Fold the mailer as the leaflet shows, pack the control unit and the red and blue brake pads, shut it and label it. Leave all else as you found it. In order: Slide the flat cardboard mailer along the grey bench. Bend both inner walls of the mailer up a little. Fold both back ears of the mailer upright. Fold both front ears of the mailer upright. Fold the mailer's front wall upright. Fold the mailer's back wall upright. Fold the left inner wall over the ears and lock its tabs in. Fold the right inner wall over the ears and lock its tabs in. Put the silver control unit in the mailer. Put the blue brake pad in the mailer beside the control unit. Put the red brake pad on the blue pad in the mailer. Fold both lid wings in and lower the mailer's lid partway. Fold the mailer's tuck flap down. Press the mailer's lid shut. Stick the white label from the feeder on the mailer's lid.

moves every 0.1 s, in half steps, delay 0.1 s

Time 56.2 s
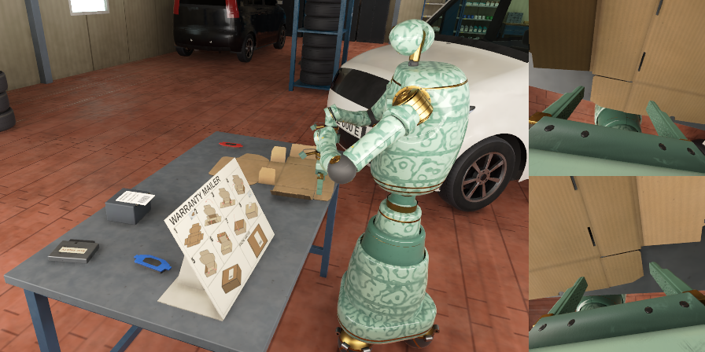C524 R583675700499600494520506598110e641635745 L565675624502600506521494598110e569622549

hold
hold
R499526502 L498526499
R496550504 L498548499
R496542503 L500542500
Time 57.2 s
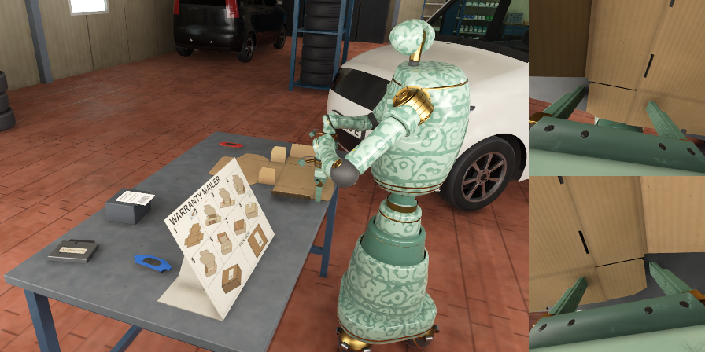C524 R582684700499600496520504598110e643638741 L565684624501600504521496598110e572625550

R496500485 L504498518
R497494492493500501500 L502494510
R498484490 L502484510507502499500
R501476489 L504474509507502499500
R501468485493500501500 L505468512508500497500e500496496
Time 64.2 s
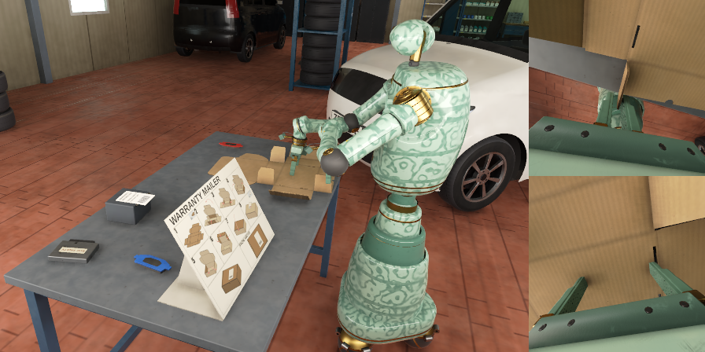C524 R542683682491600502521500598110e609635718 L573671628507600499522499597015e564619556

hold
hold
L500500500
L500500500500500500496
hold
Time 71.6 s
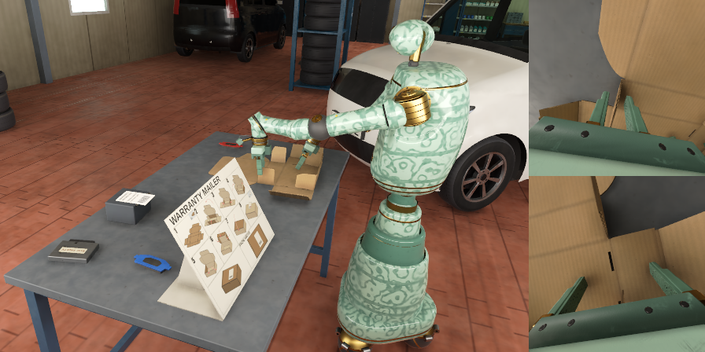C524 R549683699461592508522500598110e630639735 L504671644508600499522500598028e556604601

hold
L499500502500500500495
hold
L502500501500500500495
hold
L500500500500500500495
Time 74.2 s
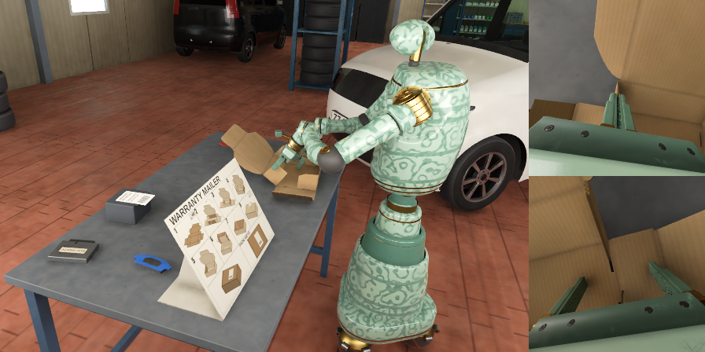C524 R549683699461592508521500598110e631639735 L517664641441580513522500598003e562620563

L538528499499504493504
L540532500
L540534500
L536536500
L531536500
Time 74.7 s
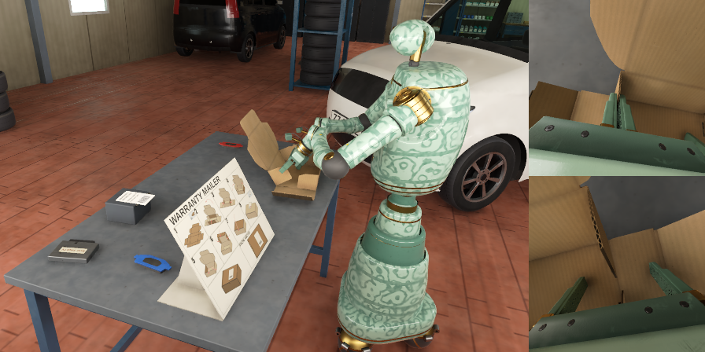C524 R550683699461592508521500598110e631639735 L525666639439578513521500598003e566624560

L527536500
L521532502
L514528503
R502510501
R502504501 L502516505
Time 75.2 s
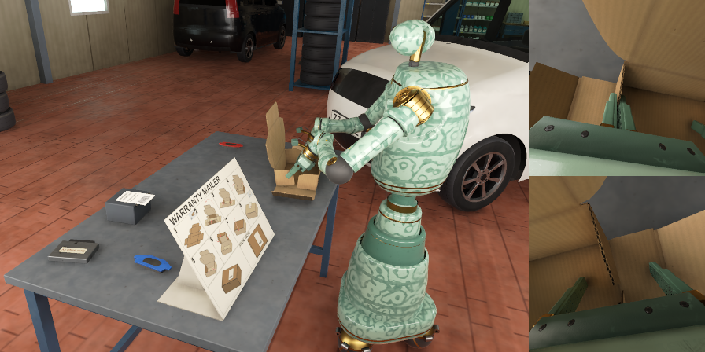C524 R550683699461591508521500598110e631639735 L531671638440579514522500598003e569627558

R500502500
L498512504499502497500
hold
hold
L499512502499502502500
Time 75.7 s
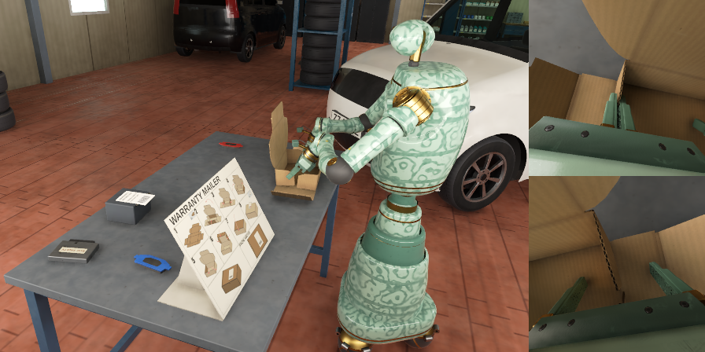C524 R550682699459591509522500598110e631639735 L532672638441579514523499597002e569627558

L502514501501502507500
L502514501501502507500
L500512500500500504500
hold
hold
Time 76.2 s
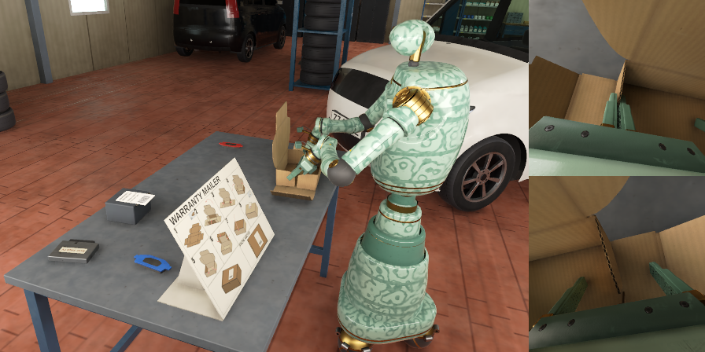C524 R550682699459591509522500598110e631639735 L533673638435575516523499597002e571629557

R500504500499500502460
R500504500499500502460
R500504500502500501460
R500504500502500501460
R501504498500500500460
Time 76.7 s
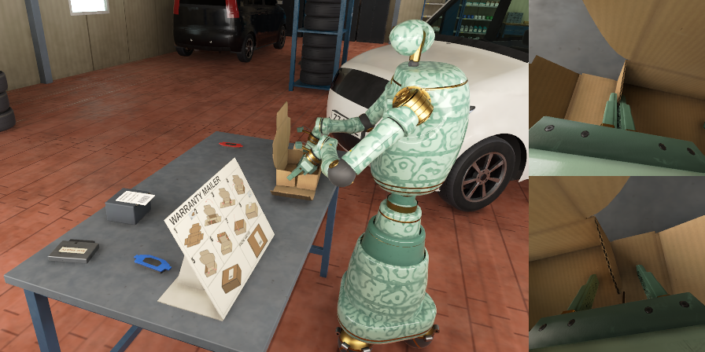C524 R550682699459591509522500598062e631639735 L533673638435575516523499597002e571629557

R501504498500500500467
hold
R500506500
hold
R500512500
R500516500
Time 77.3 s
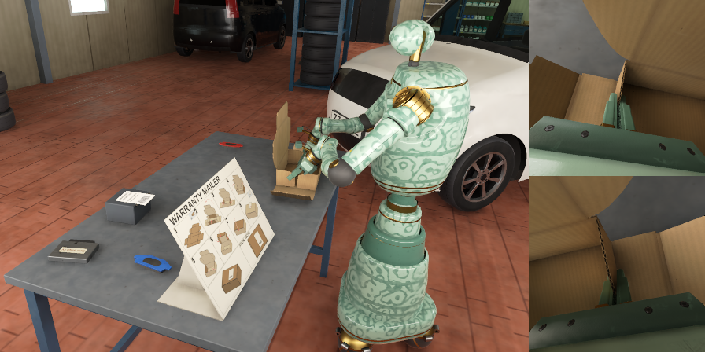C524 R550682699459591509521500598002e631639735 L533673638435575516523499597002e571629557

hold
hold
R501516503 L497508501497502496518
hold
L496508503499500497500
hold
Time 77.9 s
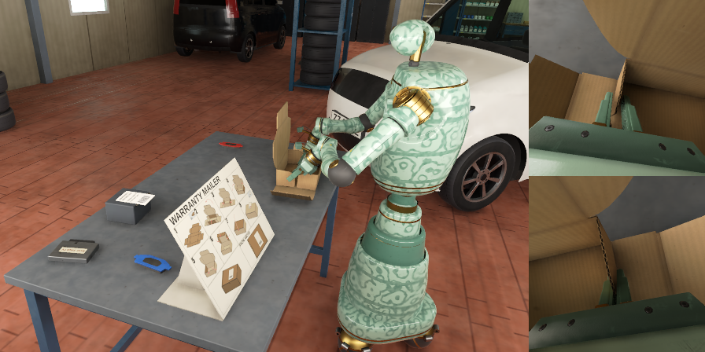C524 R550682699459591509521500598002e631639735 L533674638436575516524500597020e571629557

L511480496498500495500
L530444488499500488500e493486487
L535432475501500480500e489474472
L521444457505502471500
L506462447510504467500
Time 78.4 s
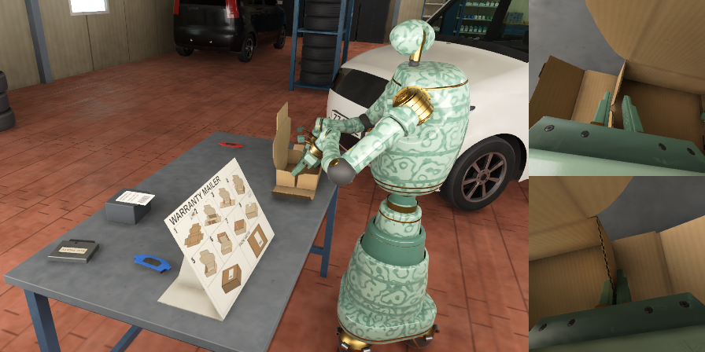C524 R550682699459591509521500598002e631639735 L538664635443580516524497597020e570626554

L495478444513504466500
L488488443513504466500
L485490441513504466500
L486490439514504467500
L486492439518506469500
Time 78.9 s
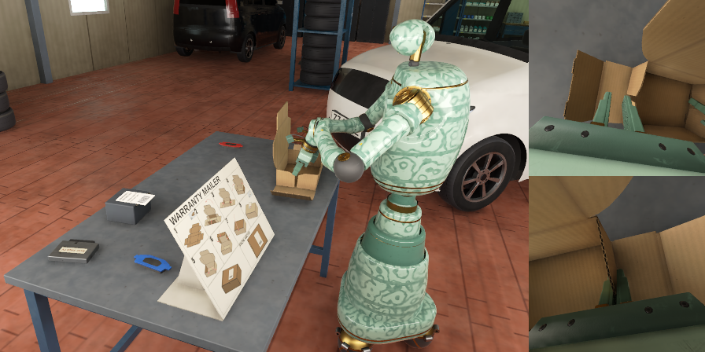C524 R550682699459591509521500598002e631639735 L537658620470591528524479595020e572613535

L486498439520506470500
L486504439522506473500
L485510441525506477500
L485516441529506479500
L486524444530506481500
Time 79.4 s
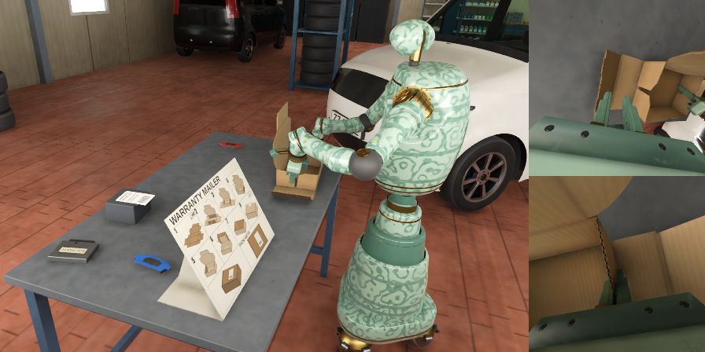C524 R550682699459591509521500598002e631639735 L533658603497588547521455587020e580604521

L487532449530506484500
L491540460530506486500
L494550472527506487500
L496548487519506489500
L498532495512504495500
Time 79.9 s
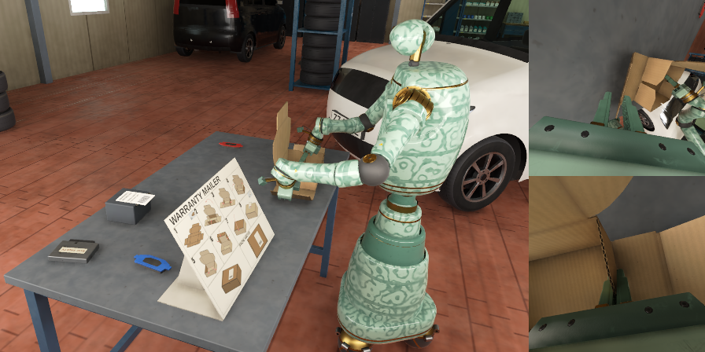C524 R550682699459591509521500598002e631639735 L530668590514571569516429569020e585609520

L501516498
hold
hold
hold
hold
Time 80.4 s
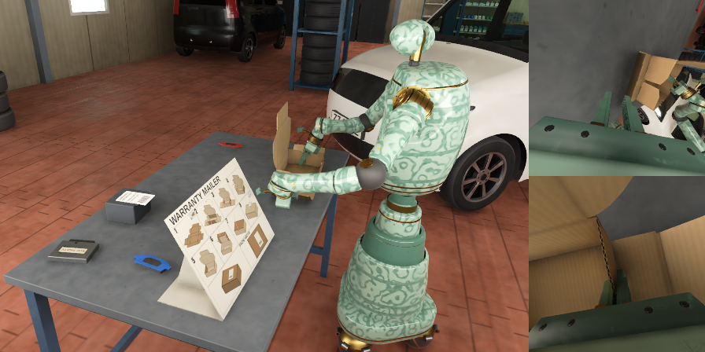C524 R550682699459591509521500598002e631639735 L530672589516567573516425565020e584612522

L497500501501500498500
L501518512503500499480
L508548533505500498500
L513552551505500498500
L515528564
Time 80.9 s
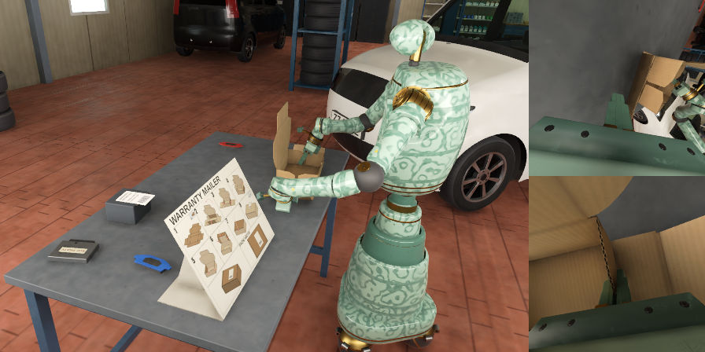C524 R550682699459591509521500598003e631639735 L531679593518564575514423563000e584616525

L514506565
L513500563
L511496555502500501500
L508492542505500498500
L506486532508500497500
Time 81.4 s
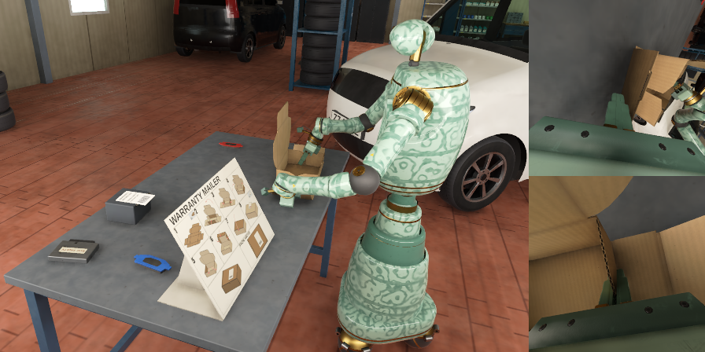C524 R550682699459591509521500598003e631639735 L535680610518562576514422561000e583622531

L504482524510500498500
L503480517510500498500
L502478514
L501484512503500499500
L501492507503500499500
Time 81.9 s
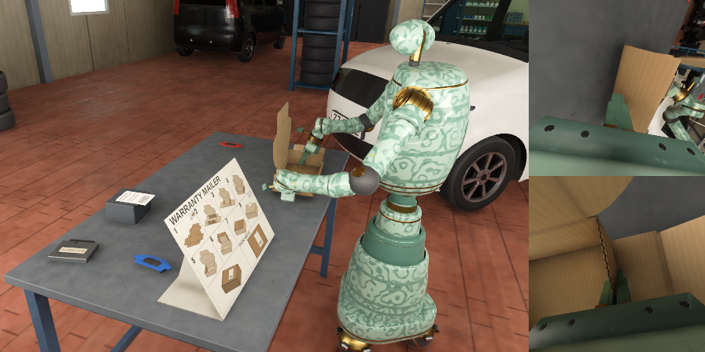C524 R550682699459591509521500598003e631639735 L536675614518558579513418556000e583622531

hold
hold
L501492512504500500540
L504482520508500497540
L505480530511500496540
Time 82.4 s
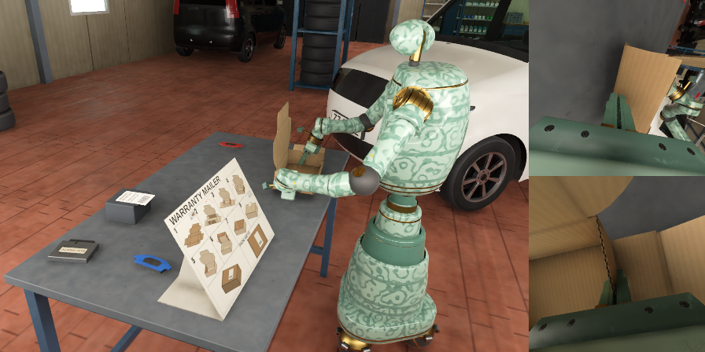C524 R550682699460591509521500598003e631639735 L536674615519555581513417554018e583622531

L508480538513500497511
L510474547
L511470555
L513470555
L511474550
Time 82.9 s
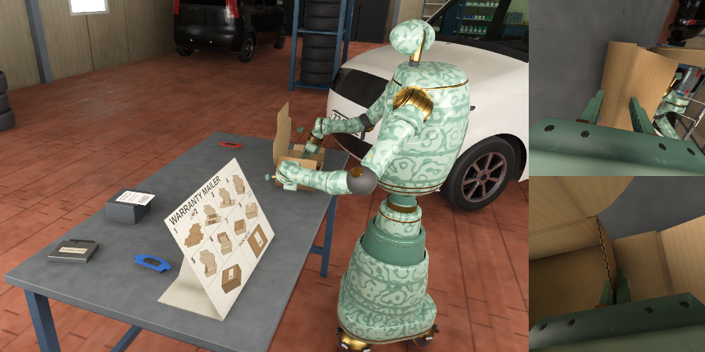C524 R550682699460591509521500598003e631639735 L539666627519550585511413548045e582623533

L509484545490502502500
L508492542478502504500
L506500532470500507500
L504508520465500507500
L501512512464500509500
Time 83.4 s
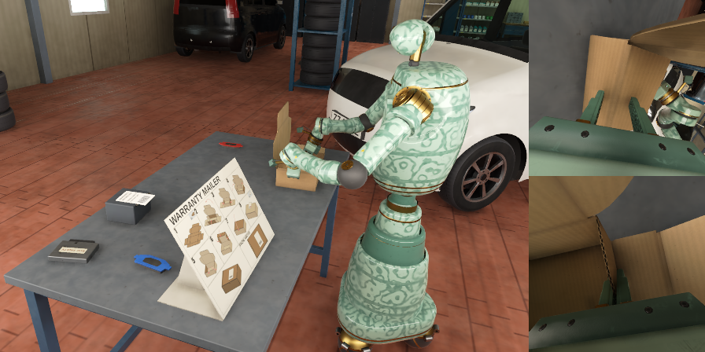C524 R550682699460591509521500598003e631639735 L542663637517565574515424563045e575621538

L500514509464500509500
L501516507465500507500
L500518504465500507500
L498516504472498511500
L496512503481496515500
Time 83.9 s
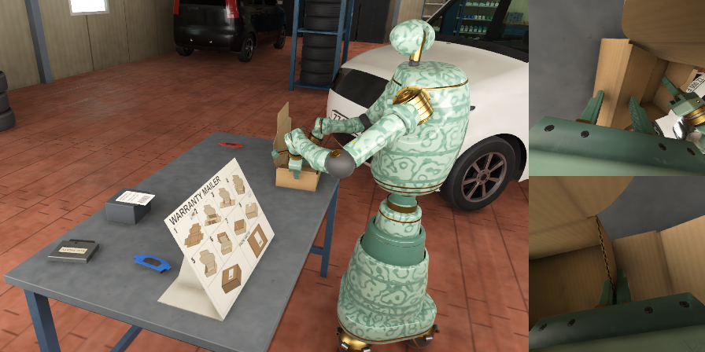C524 R550682699460591509521500598003e631639735 L542667639510586550519449584045e566615545

L497512501486496515500
L499512502486494515500
L498512504486494515500
L496512503487496513500
L496512500485498513500
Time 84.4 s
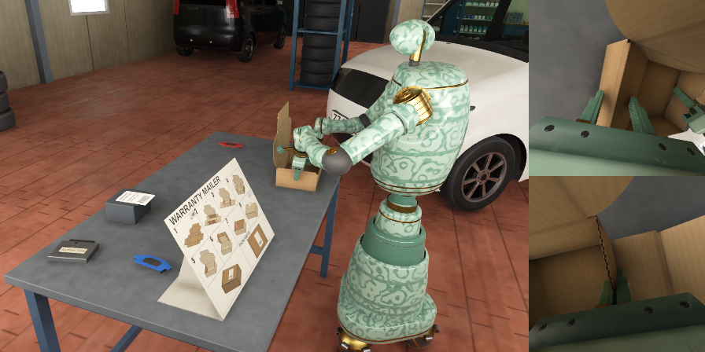C524 R550682699460591509521500598003e631639735 L541670640495592539521463591045e564615549

L497512501485498513500
L497512501486496515500
L496512498487496516500
L496510496487498516500
L496512496485498517500
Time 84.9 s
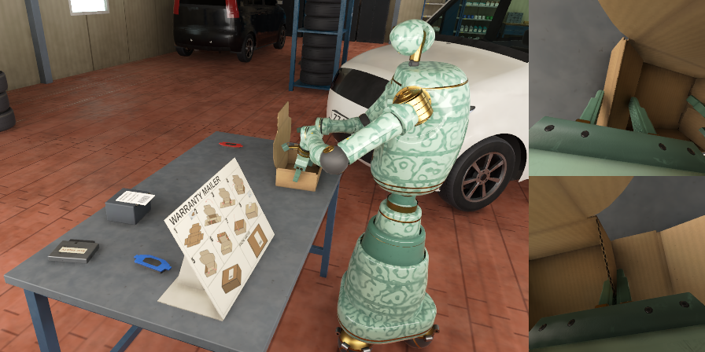C524 R550682699460591509521500598003e631639735 L541672640481594526522478595045e563616554

L496518494483498521500
L495520493481498524500
L495518493481498524500
L496512494485500521500
L497508492488500514500e499502511
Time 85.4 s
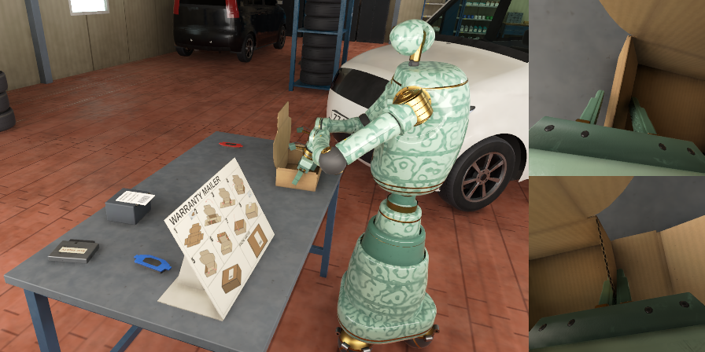C524 R550682699460591509521500598003e631639735 L540676638460591512523498597045e563619560

L497508492494500508500e496500507
Le499502502
hold
hold
L497504496
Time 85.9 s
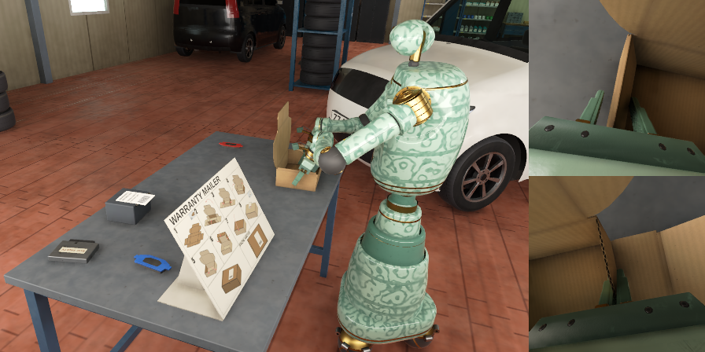C524 R550682699460591509521500598003e631639735 L540677638455589509523502597045e562619561

L497506496496500498463
hold
L496506494
L500504500497500501500
hold
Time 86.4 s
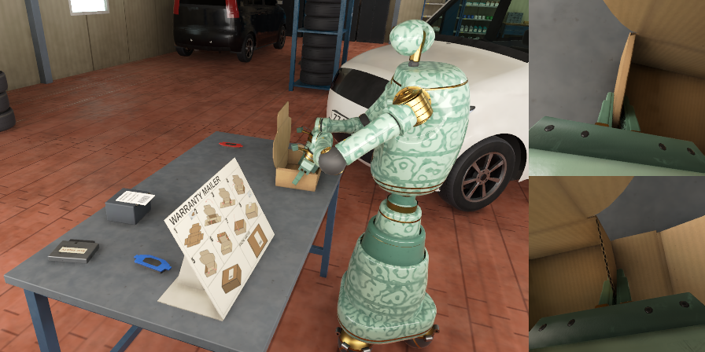C524 R550682698460591508521500598002e631639735 L539677637456589509523502597012e563619561

L500502500496498500495
hold
hold
hold
hold
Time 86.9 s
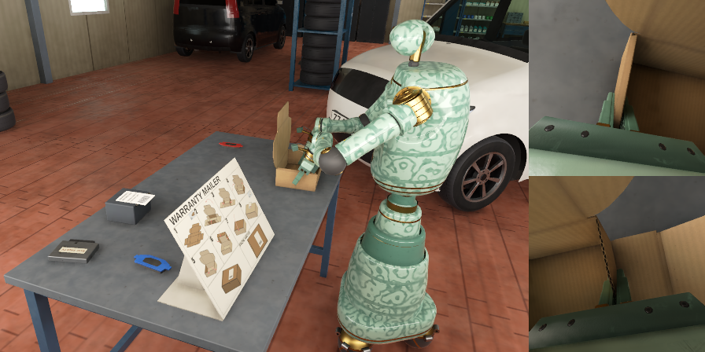C524 R550682698460591508521500598002e631639735 L539677637456589509523501597010e563619560

L501508503
L500514500
L501518503
L501524503
L502528505496500500500
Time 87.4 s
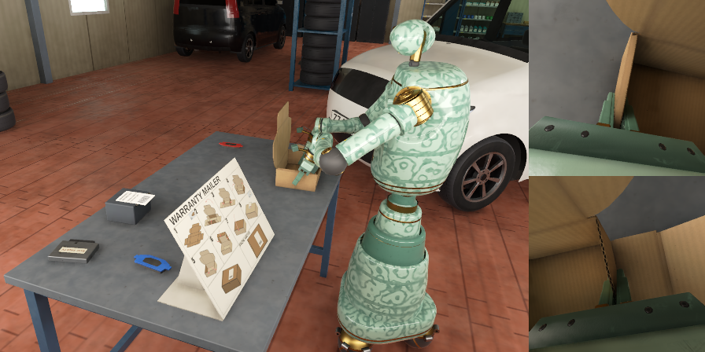C524 R550682698460591509521500598002e631639735 L539678637455589510523501597010e563620560

L504528506
L504526506
L504526506
L504528506
L504530506
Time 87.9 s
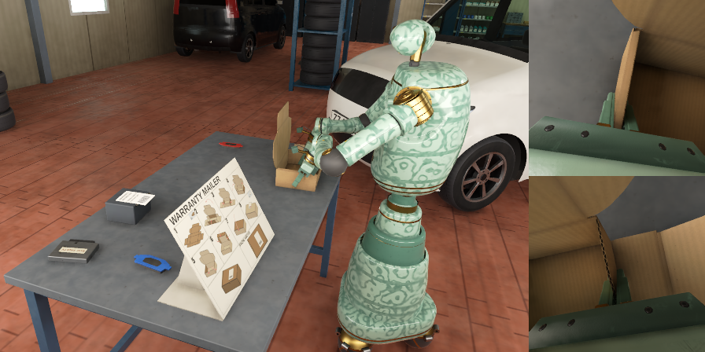C524 R550682698460591509521500598003e631639735 L539680637455589510523501597009e563620560

L502530505493500501500
L501532503490500502500
L500532500485498504500
L500530500482498504500
L499530497482498504500
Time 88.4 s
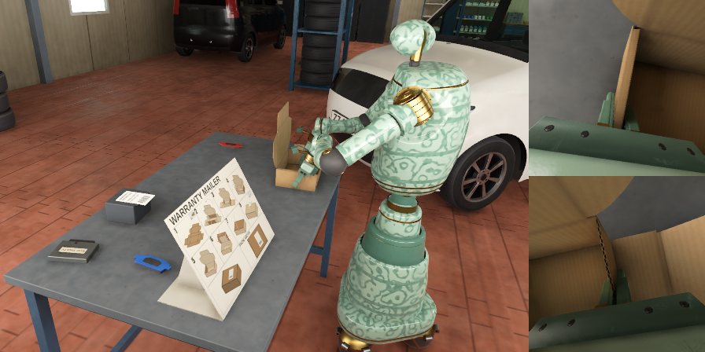C524 R550682699460591509521500598003e631639735 L539680636455589506524506597012e563621562

L498528495482498504497
L498528495482496504500
L500528496485496504508
L499528497487496504508
L499528497489496504508
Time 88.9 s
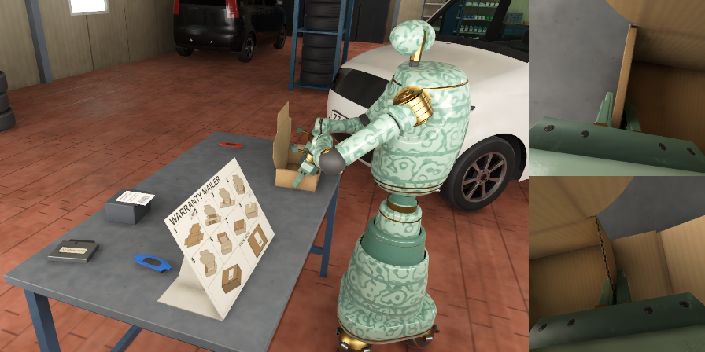C524 R550682699460591509521500598003e631639735 L539680636454589502525510596015e563621563

L499528497492496503508
hold
L498526499493496505508
hold
R499512502
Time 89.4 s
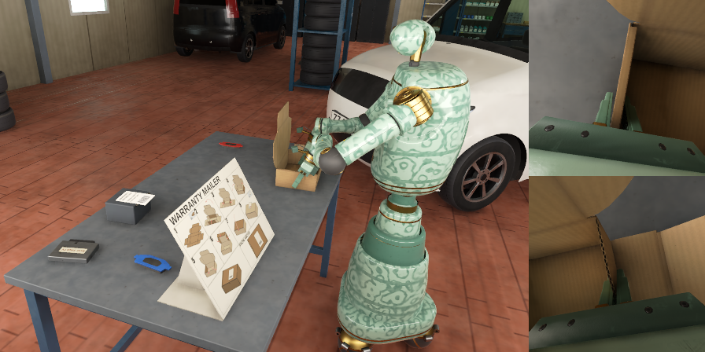C524 R550682699460591509521500598003e631639735 L539681636455589501525511596016e563621564

hold
R499512502501500503522 L498522499496496504490
L499512502506496501500
R499508502 L499500506516496499500
R499490502 L500498504508498502494
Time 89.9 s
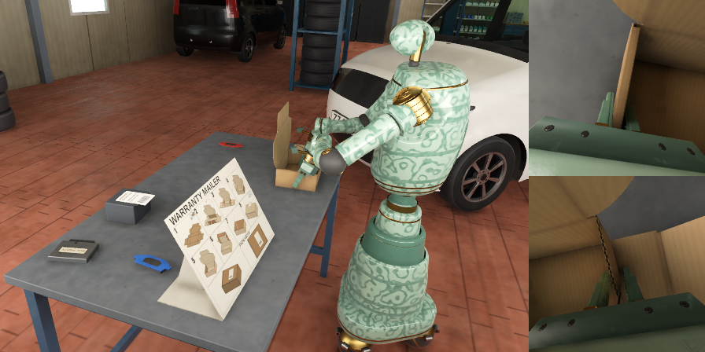C524 R550682698460591509521500598024e631639735 L539681637457590507523504597011e563621562

R501464503 L499498502
R506428501500502504500
R513406502497502501500e487480516 L499500497496500504500
R521408521489500495500
R525424544482498491500
